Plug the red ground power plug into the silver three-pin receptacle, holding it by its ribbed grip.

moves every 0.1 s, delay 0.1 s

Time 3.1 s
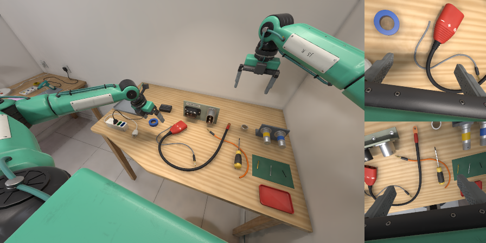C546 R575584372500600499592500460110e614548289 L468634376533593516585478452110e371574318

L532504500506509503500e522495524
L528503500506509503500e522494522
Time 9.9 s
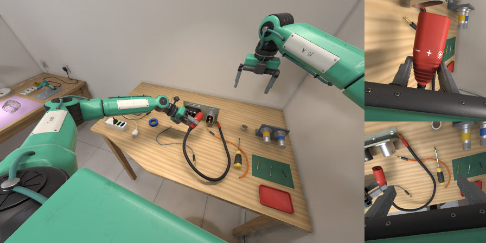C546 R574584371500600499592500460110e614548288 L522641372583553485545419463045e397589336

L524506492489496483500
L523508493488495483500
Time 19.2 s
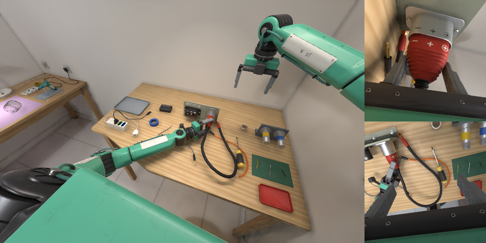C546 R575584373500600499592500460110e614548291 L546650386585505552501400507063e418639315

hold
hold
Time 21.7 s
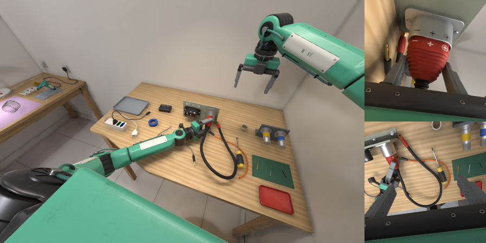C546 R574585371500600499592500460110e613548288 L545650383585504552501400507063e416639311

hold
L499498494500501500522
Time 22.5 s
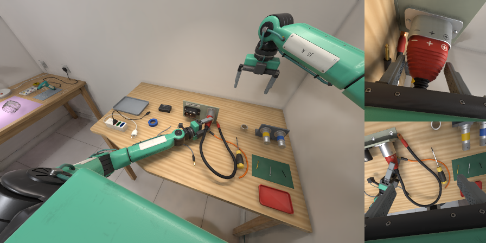C546 R574585371500600499592500460110e613548288 L543650383586504551501400507082e414639310

L470496496
L467491496
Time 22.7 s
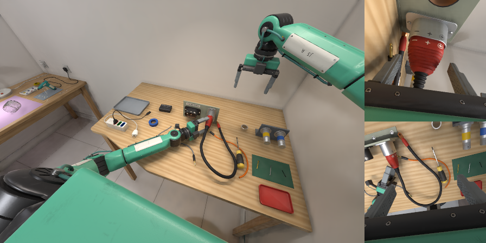C546 R574584372500600499592500461110e614548289 L538649383586504551501400507085e410639309

L465484494
L466474493
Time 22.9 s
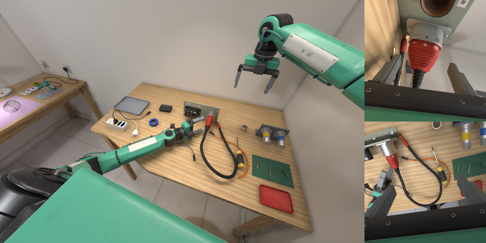C546 R574585372500600499592500460110e614548289 L531648382586504551501400507085e404637306

L470468493
L480472494
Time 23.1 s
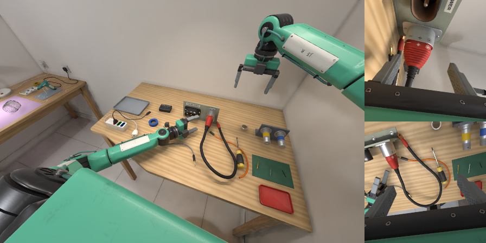C546 R574585372500600499592500460110e613548289 L523643381586504552501400507085e396632306

L490480496
L497489498
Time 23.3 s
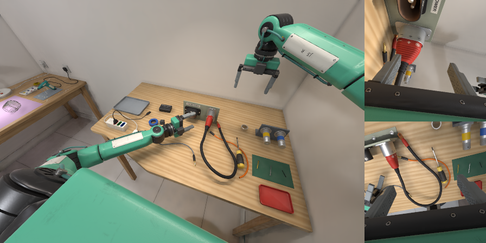C546 R574584372500600499592500460110e614548289 L518637380586505552501400507085e390626307

hold
hold
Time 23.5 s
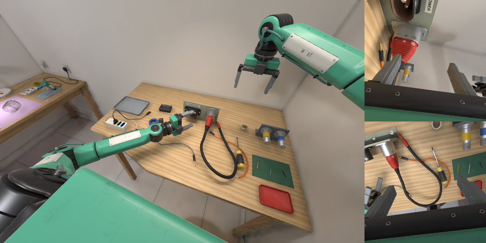C546 R574585372500600499592500460110e614548289 L517634380586504552501400507085e388623308

hold
hold
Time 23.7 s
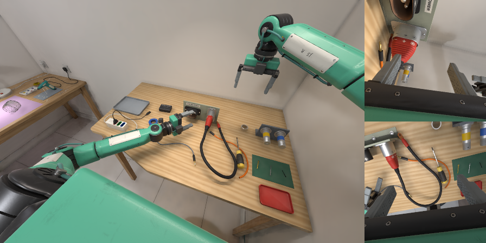C546 R574585372500600499592500460110e614548289 L517634379586504551501400507085e388623308

hold
hold
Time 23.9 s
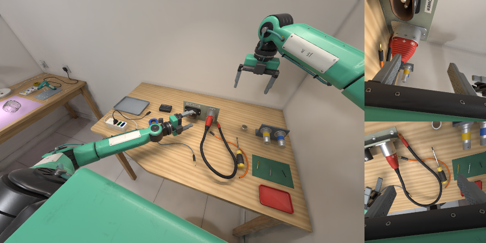C546 R574585372500600499592500460110e614548289 L517635379586504551501400507085e388623308

hold
hold
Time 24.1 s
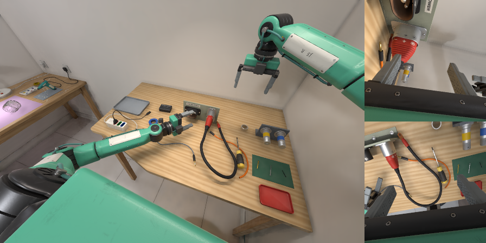C546 R574585372500600499592500460110e614548289 L517635379586504551501400507085e388623308

hold
hold
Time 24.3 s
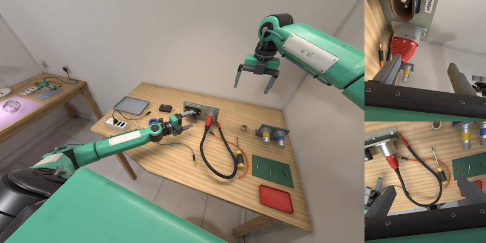C546 R574585372500600499592500460110e614548289 L517635379586504551501400507085e388623308

hold
hold
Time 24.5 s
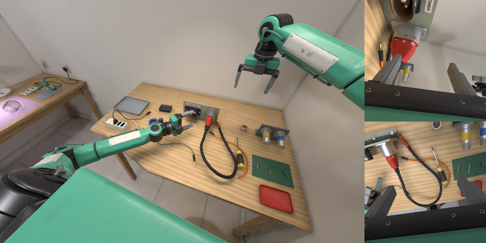C546 R574585372500600499592500460110e614548289 L517635379586504551501400507085e388623308

done
